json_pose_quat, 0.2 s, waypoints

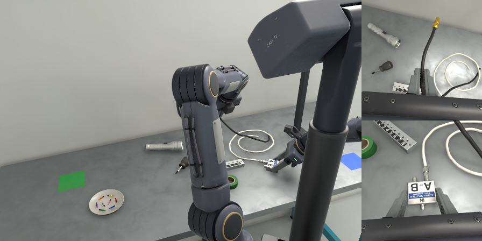R 553 113 20, 0 64 -76, 100 1 0, 54. L 529 342 219, 38 36 -85, 74 -67 4, 6. Camera -459 33 802, 78 37 -50, 40 -92 -6
{"right": {"position": [0.553, 0.113, 0.020], "rotation": [0.244, -0.662, -0.666, -0.242], "gripper": 0.054}, "left": {"position": [0.529, 0.342, 0.219], "rotation": [0.090, -0.878, -0.396, -0.255], "gripper": 0.006}}

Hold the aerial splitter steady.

{"right": {"position": [0.553, 0.113, 0.021], "rotation": [0.244, -0.662, -0.666, -0.241], "gripper": 0.044}, "left": {"position": [0.492, 0.342, 0.222], "rotation": [0.107, -0.852, -0.460, -0.226], "gripper": 0.000}}
